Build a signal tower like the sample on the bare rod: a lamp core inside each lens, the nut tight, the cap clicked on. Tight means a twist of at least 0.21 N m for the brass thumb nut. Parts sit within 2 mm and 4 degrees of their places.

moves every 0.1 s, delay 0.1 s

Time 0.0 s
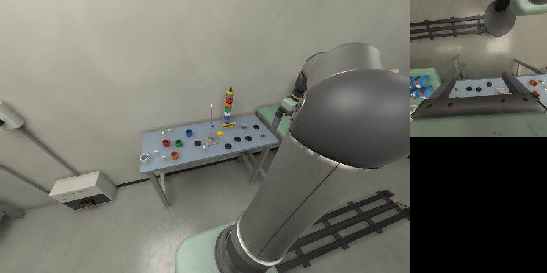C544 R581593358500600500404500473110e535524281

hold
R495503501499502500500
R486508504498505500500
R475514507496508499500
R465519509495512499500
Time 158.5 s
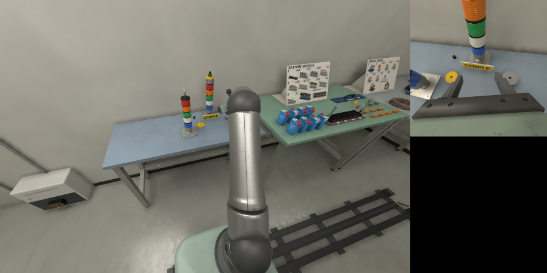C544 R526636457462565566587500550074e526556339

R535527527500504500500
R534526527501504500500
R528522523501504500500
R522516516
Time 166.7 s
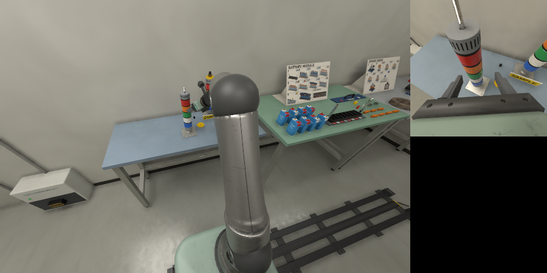C544 R482616429445564553570500572074e512537315

R517544519500491500500
R515542523500492500500
R513540526500492500500
R513539528500492500500
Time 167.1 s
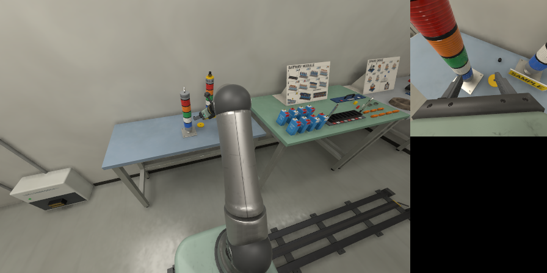C544 R488634438439565545559500581074e516549332

R512536528500493501500
R509530524501494501500
R506522518501496500500
R504513511500498500500
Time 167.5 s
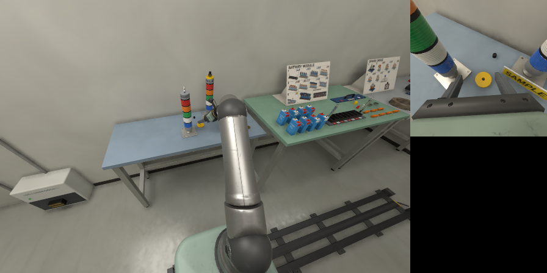C544 R493649449434564539550500586074e520567347

R502505505500499500500
hold
hold
hold
R497506501
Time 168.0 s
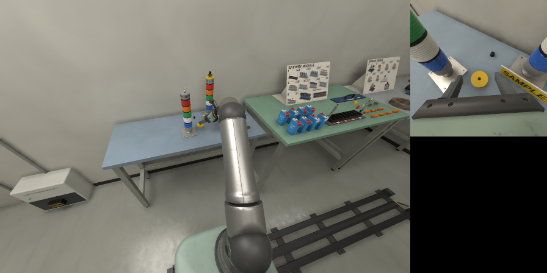C544 R494651451433564538549500587074e521572350

R494513503
R491521505
R491523505
R492521504
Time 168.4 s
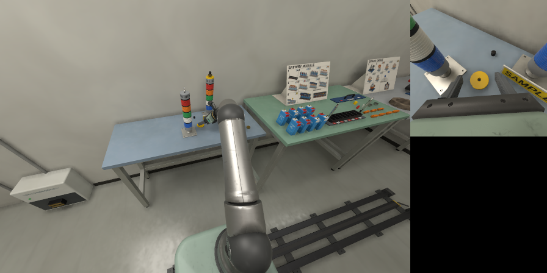C544 R491656453433564538549500587074e521575352

R494514503
R497507502
R499503501
R500500500
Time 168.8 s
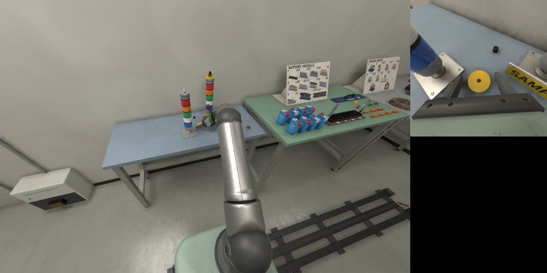C544 R489663454433564538549500587074e520580354

hold
R500500500500500500472
R500500500
hold
hold
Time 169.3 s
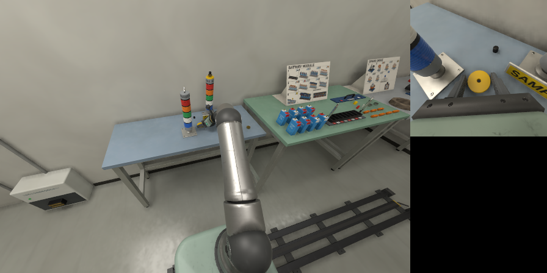C544 R489663454433564538549500587052e520580354

R500498500500500500490
R500490500500500500490
R500480500500500500490
R500471499
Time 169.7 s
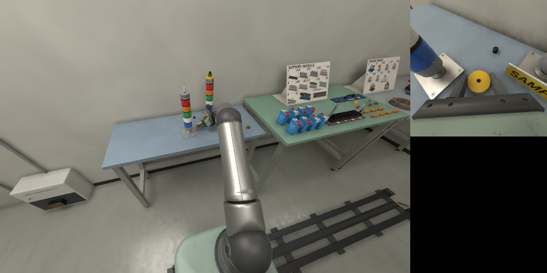C544 R489661454433564538549500587052e520579353

R500465498e495482491
R499463498
R499462498
R500462497500499501500
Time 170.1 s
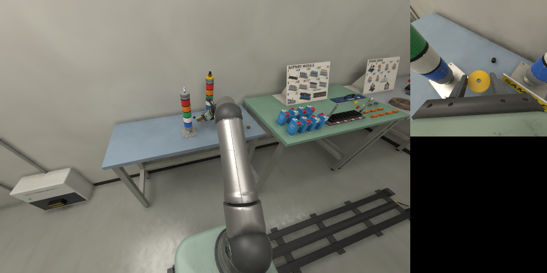C544 R488647453433564538549500587052e518572350

R500461496
R499462496
R498461495501499500500
R498461494501499501500
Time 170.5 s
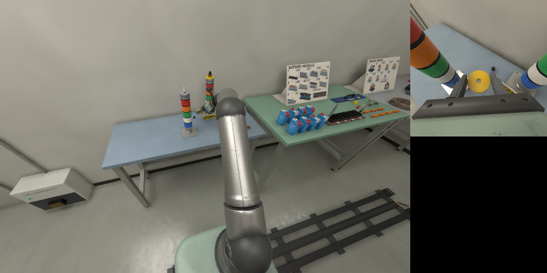C544 R488630452433564537549500587052e518564345

R498461494
R498461493500499501500
R498460492
R498460492501499501500
